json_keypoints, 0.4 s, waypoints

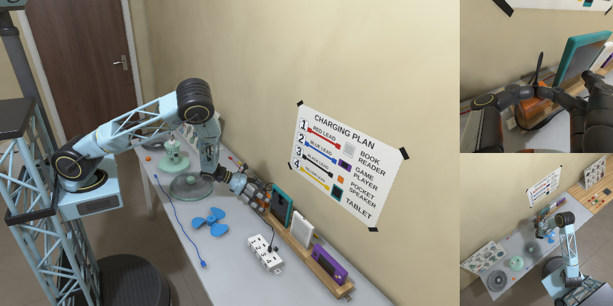R 792 -147 109, 81 -45 -37, -48 -88 2, 4, tips 0 -16 158, 30 95 176, 0 11 161, -30 95 177. Base. Camera 206 -1011 940, 36 78 -52, 91 -41 2
{"arm": {"points": [694.8, -92.3, 153.2, 797.9, -136.0, 108.4, 786.3, -157.1, 108.9], "thumb": [0.0, -16.3, 158.1], "index": [30.3, 95.1, 176.1], "middle": [0.0, 11.1, 161.1], "ring": [-30.3, 94.5, 176.6]}, "base": [0.0, 0.0, 0.000]}

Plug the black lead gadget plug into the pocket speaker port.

{"arm": {"points": [695.5, -92.9, 146.9, 797.4, -138.4, 101.7, 787.8, -155.9, 102.1], "thumb": [0.0, 0.8, 147.3], "index": [30.3, 94.0, 176.1], "middle": [0.0, -17.1, 140.0], "ring": [-30.3, 94.4, 176.7]}}
